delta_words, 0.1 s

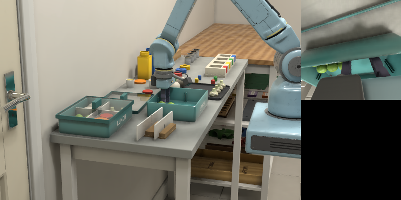R 49 490 1690, 0 100 -1, 30 0 95, 36. Base. Camera 516, 0 28 96, 100 0 0

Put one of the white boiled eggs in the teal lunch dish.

R up 3
